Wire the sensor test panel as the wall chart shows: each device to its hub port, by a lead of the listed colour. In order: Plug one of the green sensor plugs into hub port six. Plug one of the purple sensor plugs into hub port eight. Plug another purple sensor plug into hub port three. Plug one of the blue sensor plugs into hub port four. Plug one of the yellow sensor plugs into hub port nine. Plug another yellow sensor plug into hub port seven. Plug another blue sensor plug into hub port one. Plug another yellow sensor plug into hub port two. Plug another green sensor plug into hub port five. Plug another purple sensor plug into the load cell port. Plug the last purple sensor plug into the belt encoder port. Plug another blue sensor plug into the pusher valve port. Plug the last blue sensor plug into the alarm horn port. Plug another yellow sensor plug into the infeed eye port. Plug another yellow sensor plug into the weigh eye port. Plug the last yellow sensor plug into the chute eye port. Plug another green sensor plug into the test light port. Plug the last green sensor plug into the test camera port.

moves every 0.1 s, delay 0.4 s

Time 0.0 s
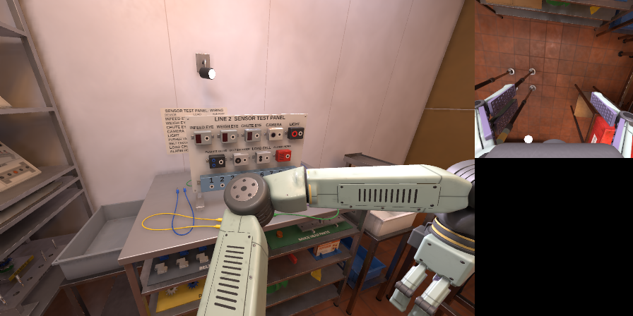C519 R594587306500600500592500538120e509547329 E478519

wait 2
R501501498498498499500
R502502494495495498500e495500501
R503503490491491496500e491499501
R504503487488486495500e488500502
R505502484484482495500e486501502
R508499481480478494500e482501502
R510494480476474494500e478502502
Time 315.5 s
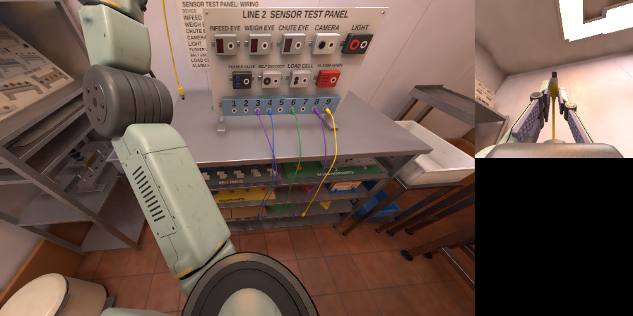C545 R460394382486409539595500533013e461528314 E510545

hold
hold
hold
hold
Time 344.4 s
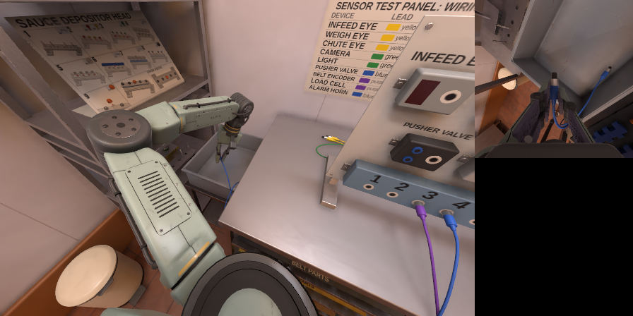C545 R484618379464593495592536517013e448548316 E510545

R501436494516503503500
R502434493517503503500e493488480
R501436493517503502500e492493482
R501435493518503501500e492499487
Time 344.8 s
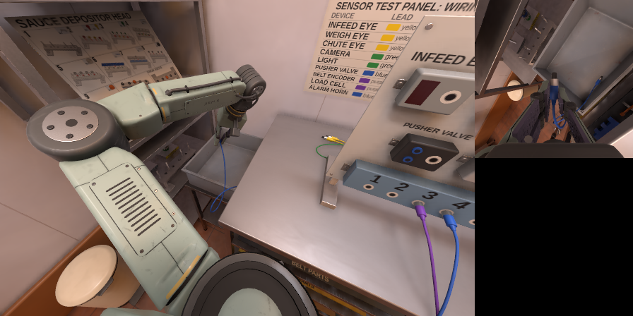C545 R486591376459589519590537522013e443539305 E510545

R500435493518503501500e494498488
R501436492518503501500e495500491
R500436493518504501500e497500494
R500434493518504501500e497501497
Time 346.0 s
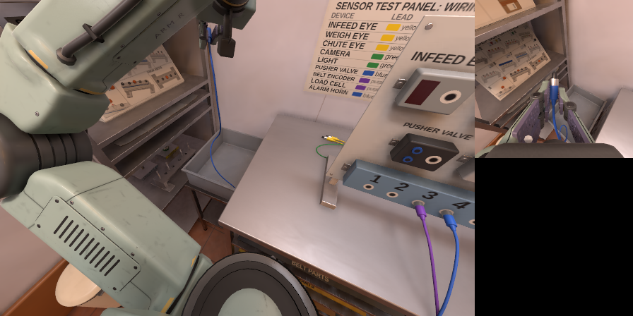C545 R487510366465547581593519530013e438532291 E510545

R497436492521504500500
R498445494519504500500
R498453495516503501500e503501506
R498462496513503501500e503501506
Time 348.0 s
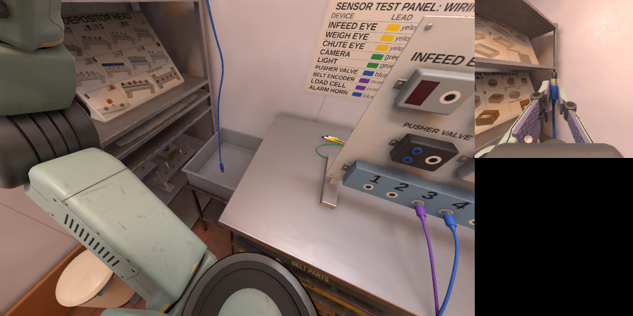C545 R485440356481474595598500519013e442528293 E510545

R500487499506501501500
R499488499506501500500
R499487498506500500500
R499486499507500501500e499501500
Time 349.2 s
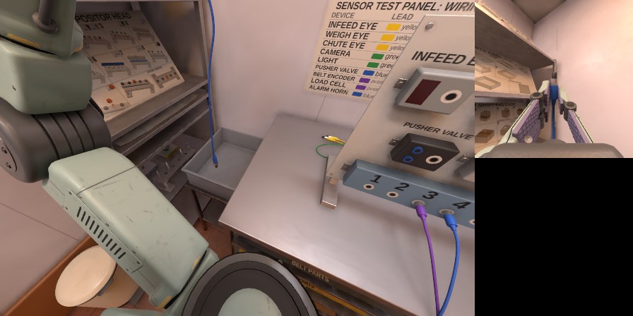C545 R484422356485443581598498517013e442531297 E510545

hold
R500500500
hold
hold
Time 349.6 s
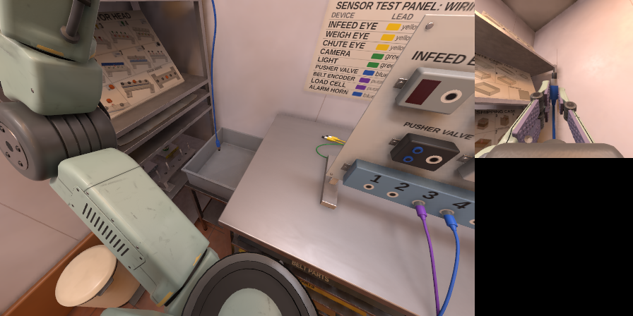C545 R484421358485439577598500519013e442533299 E510545

hold
hold
hold
hold
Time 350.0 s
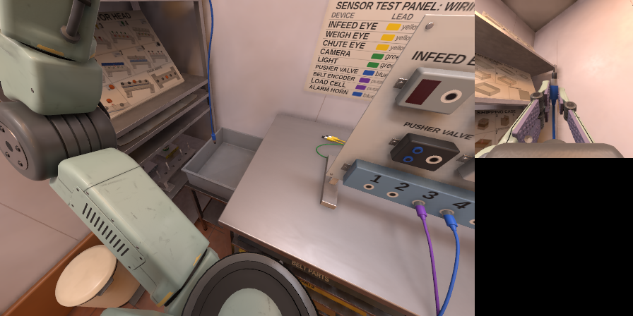C545 R484421358484439578598500519013e442532299 E510545

hold
hold
hold
hold
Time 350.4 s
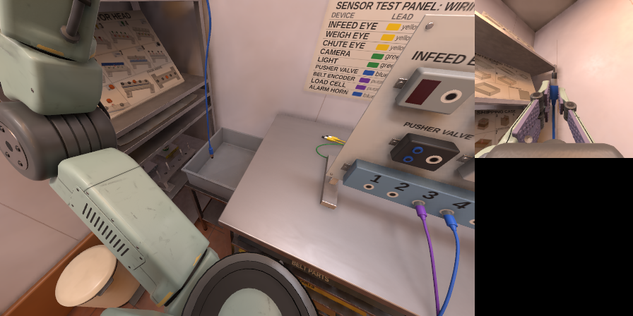C545 R484421358484439578598500519013e442532299 E510545

hold
hold
hold
hold
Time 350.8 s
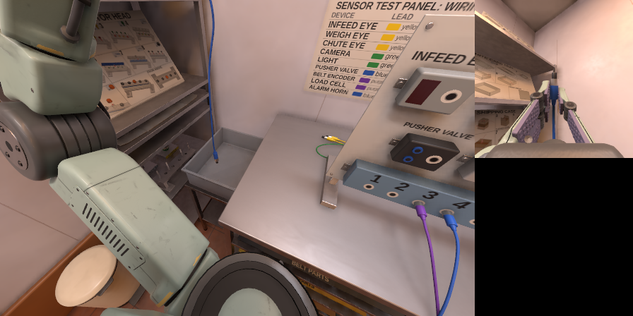C545 R484421358484439578598500519013e442532299 E510545

hold
hold
hold
hold
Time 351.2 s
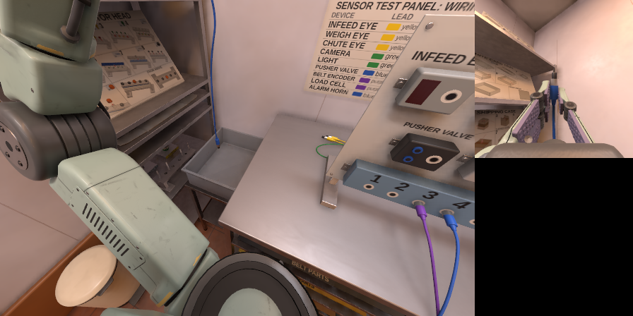C545 R484421358484439578598500519013e442532299 E510545

B497501500
B489503500
B478506500
B467509500
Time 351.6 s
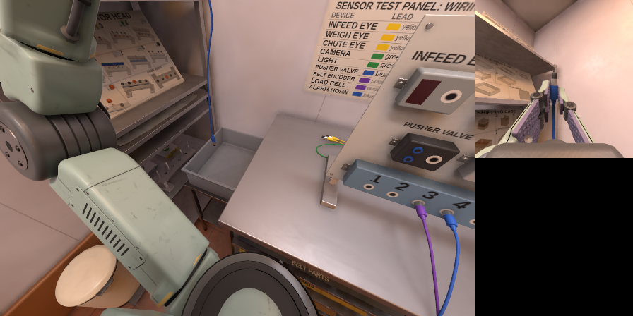C545 R484421358484439578598500519013e442532299 E510545

B457512500
B448514500
B441516500
B437517500
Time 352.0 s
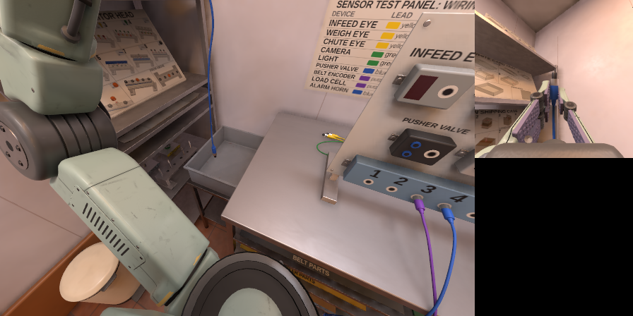C545 R484421358484439578598500520013e443532301 E510545

B434519500
B434519499
B436518499
B439517500
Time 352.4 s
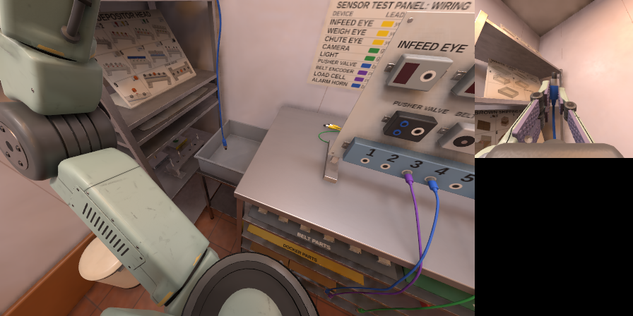C545 R484421358485439578598500519013e444533302 E510545

B444515500
B452513500
B462510500
B472508500
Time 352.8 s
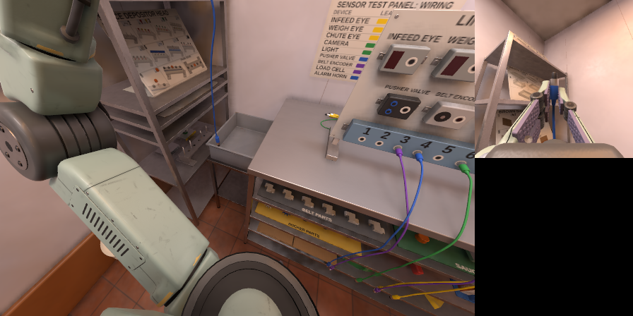C545 R484421358485439578598500519013e444532302 E510545

B482505500
hold
hold
hold
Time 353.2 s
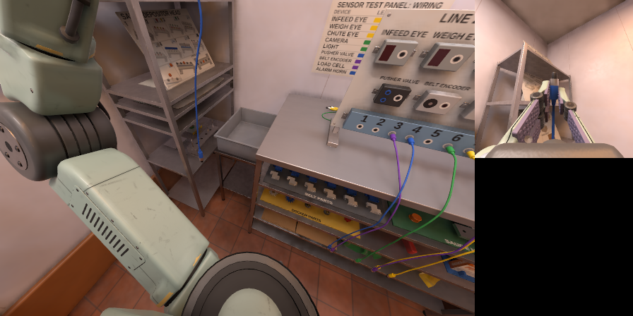C545 R484421358485439578598500519013e443532301 E510545

R500500500501499500500
hold
R500500500500500500500
hold
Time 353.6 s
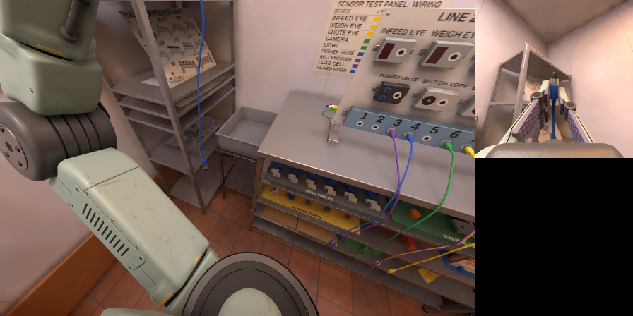C545 R484421358485439578598500519013e442532299 E510545

hold
hold
hold
hold
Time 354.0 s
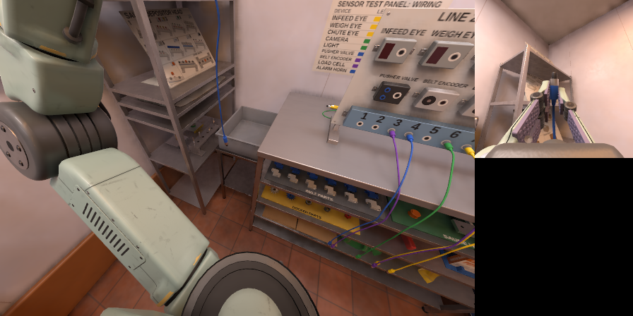C545 R484421358484439577598500520013e442533299 E510545

hold
hold
hold
hold
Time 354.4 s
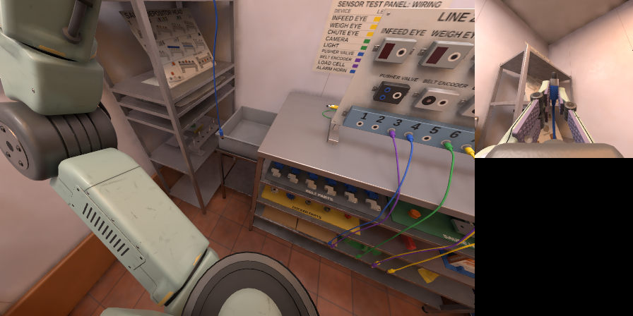C545 R484421358484439577598500520013e442533299 E510545

hold
hold
hold
hold
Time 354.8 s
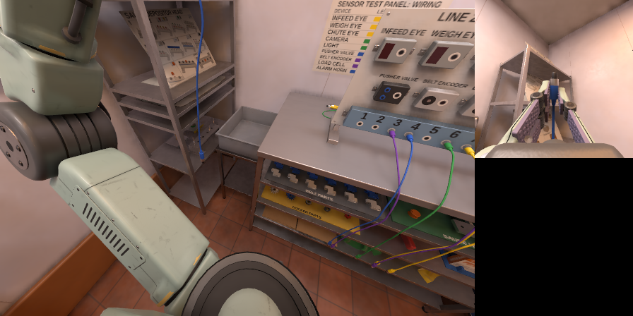C545 R484421358484439577598500520013e442533299 E510545

hold
hold
hold
hold
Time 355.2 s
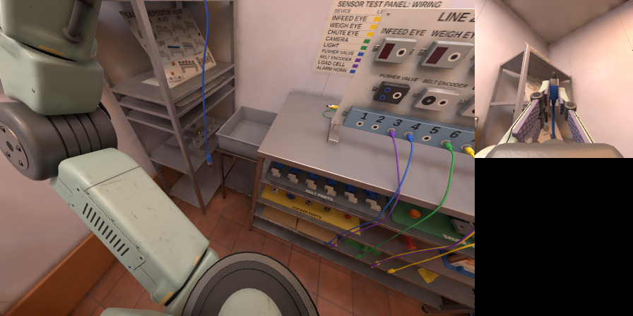C545 R484421358484439577598500520013e442533299 E510545

hold
hold
hold
hold
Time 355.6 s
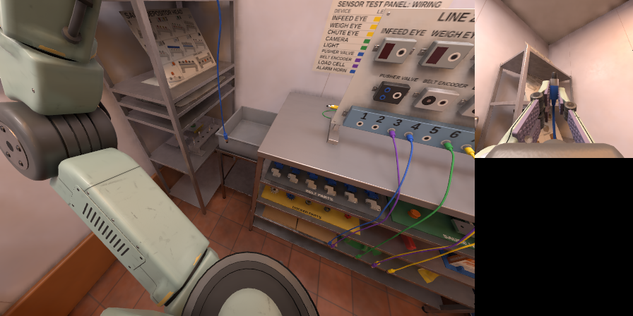C545 R484421358484439577598500520013e442533299 E510545

hold
hold
hold
hold
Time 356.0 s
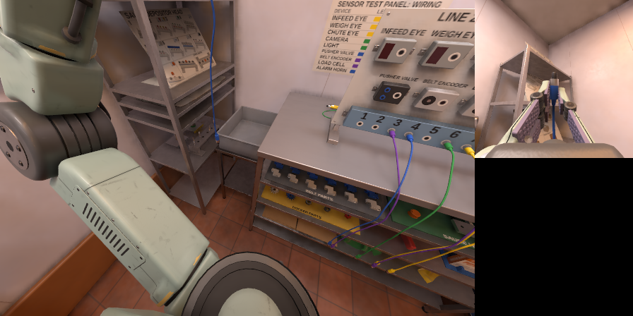C545 R484421358484439577598500520013e442533299 E510545

hold
hold
hold
hold
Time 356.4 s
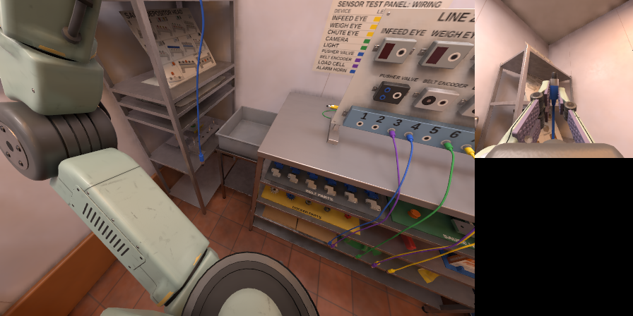C545 R484421358484439577598500520013e442533299 E510545

hold
hold
hold
hold
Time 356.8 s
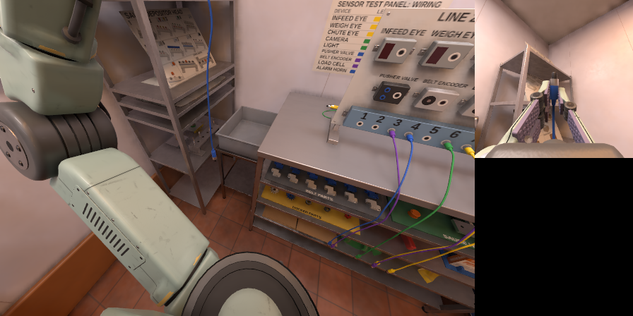C545 R484421358484439577598500520013e442533299 E510545

hold
hold
hold
hold
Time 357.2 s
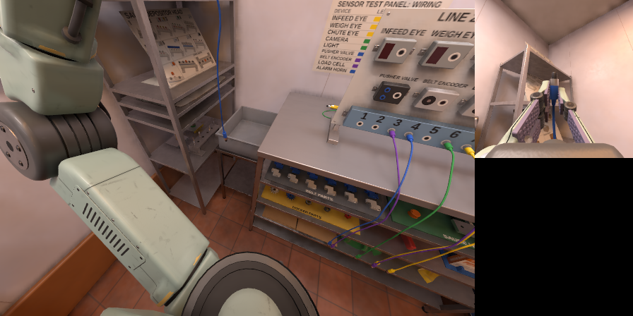C545 R484421358484439577598500520013e442533299 E510545

hold
hold
hold
hold
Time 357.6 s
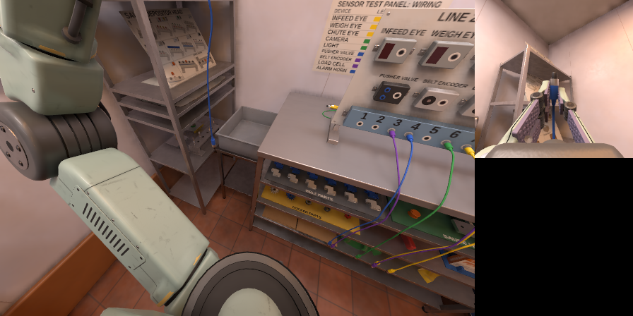C545 R484421358484439577598500520013e442533299 E510545

hold
hold
hold
hold
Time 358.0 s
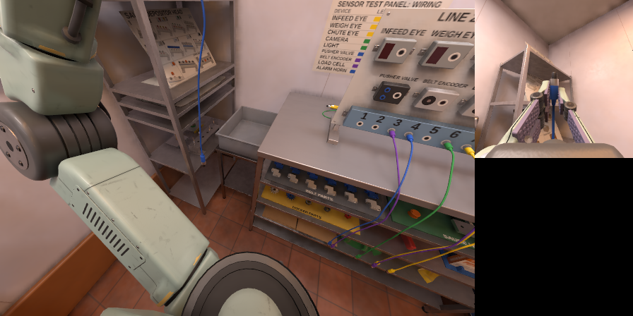C545 R484421358484439577598500520013e442533299 E510545

hold
hold
hold
hold
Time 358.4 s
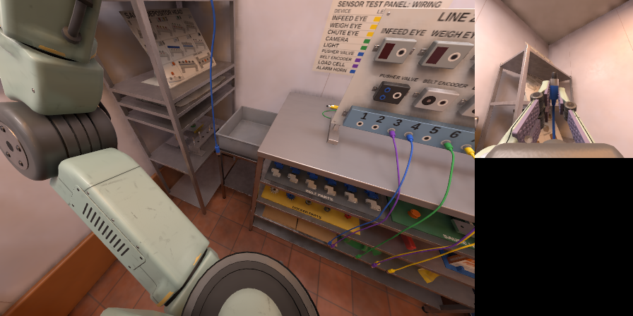C545 R484421358484439577598500520013e442533299 E510545

hold
hold
hold
hold
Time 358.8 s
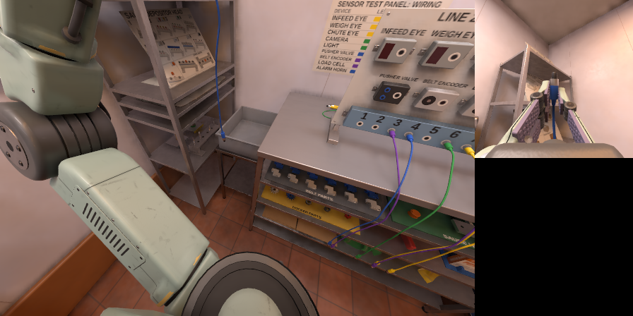C545 R484421358484439577598500520013e442533299 E510545

hold
hold
hold
hold
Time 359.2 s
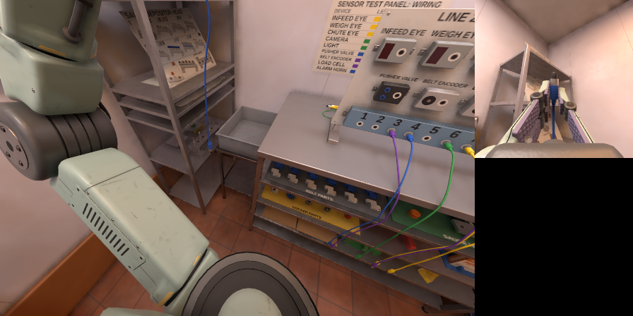C545 R484421358484439577598500520013e442533299 E510545

hold
hold
hold
hold
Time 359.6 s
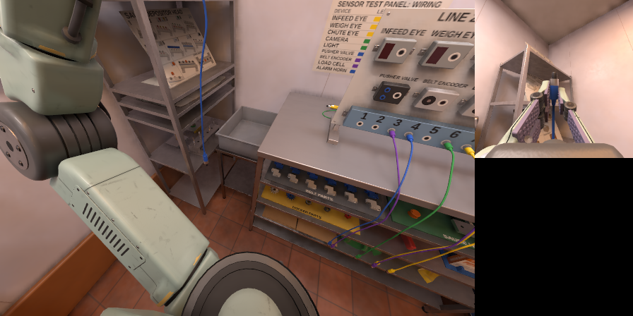C545 R484421358484439577598500520013e442533299 E510545

hold
hold
hold
hold
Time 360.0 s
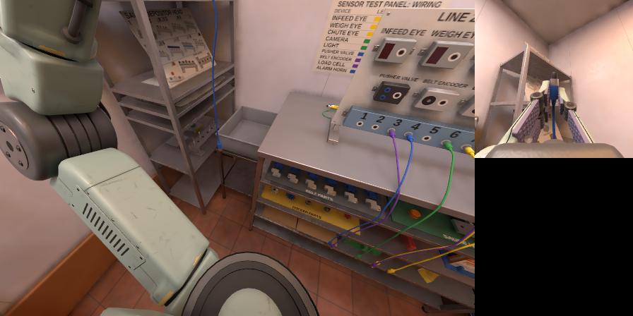C545 R484421358484439577598500520013e442533299 E510545

hold
hold
hold
hold
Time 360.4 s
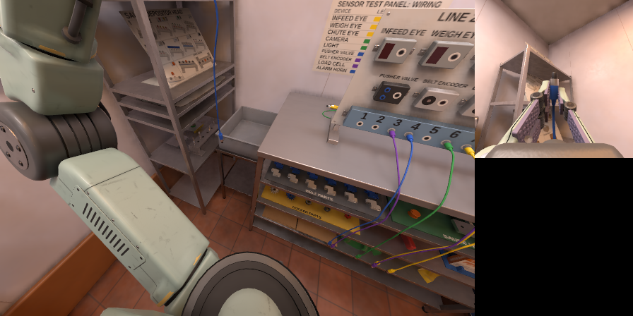C545 R484421358484439577598500520013e442533299 E510545

hold
hold
hold
hold
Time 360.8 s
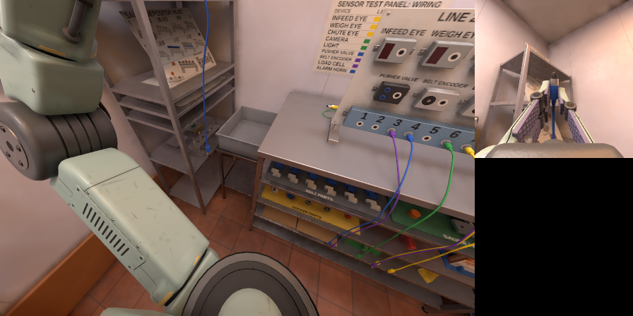C545 R484421358484439577598500520013e442533299 E510545

hold
hold
hold
hold
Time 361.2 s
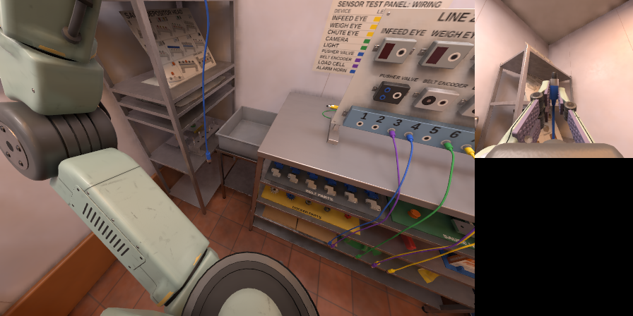C545 R484421358484439577598500520013e442533299 E510545

hold
hold
hold
hold
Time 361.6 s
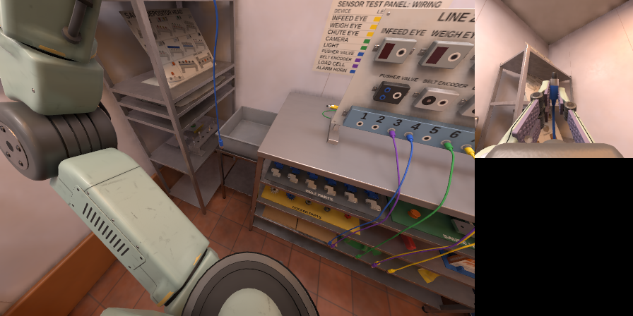C545 R484421358484439577598500520013e442533299 E510545

hold
hold
hold
hold
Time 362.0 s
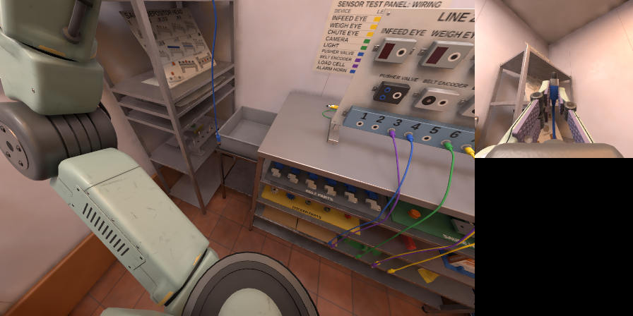C545 R484421358484439577598500520013e442533299 E510545

hold
hold
hold
hold
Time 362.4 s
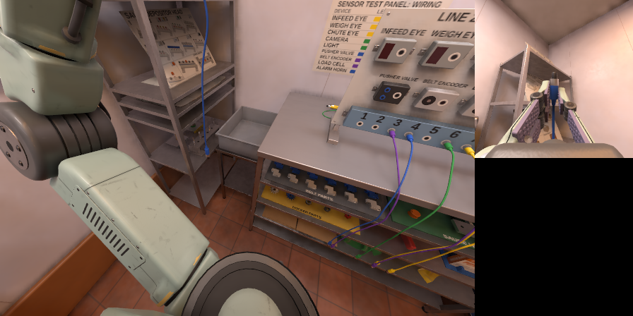C545 R484421358484439577598500520013e442533299 E510545

hold
hold
hold
hold
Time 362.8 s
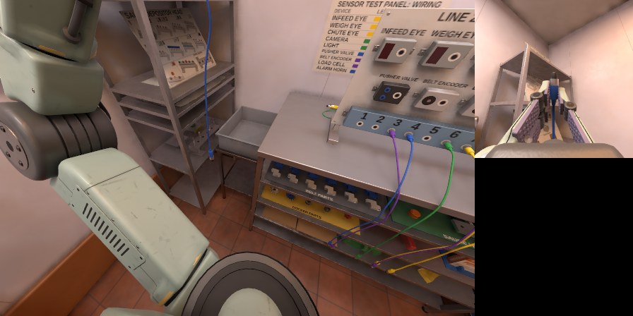C545 R484421358484439577598500520013e442533299 E510545

hold
hold
hold
hold
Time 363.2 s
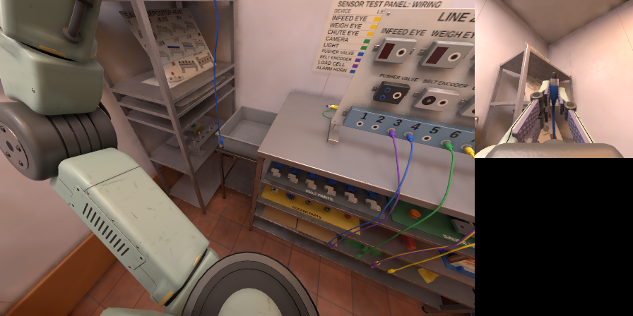C545 R484421358484439577598500520013e442533299 E510545

hold
hold
hold
hold
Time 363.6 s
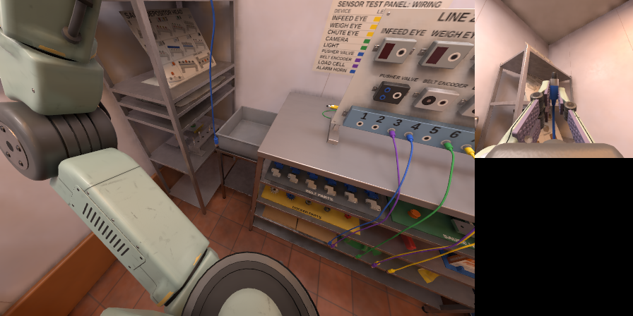C545 R484421358484439577598500520013e442533299 E510545

hold
hold
hold
hold
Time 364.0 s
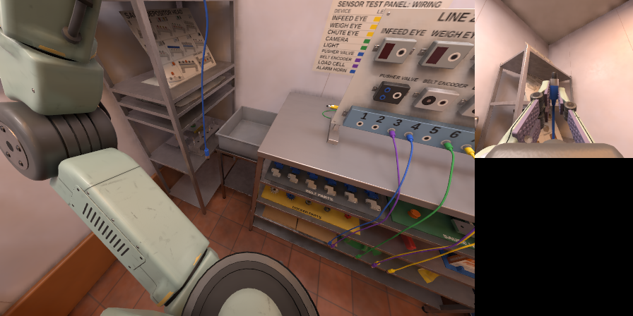C545 R484421358484439577598500520013e442533299 E510545

hold
hold
hold
hold
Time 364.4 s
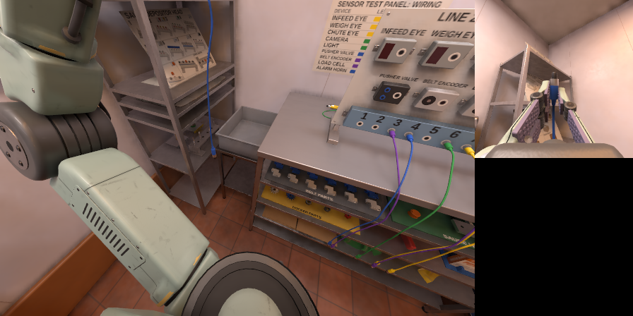C545 R484421358484439577598500520013e442533299 E510545

hold
hold
hold
hold
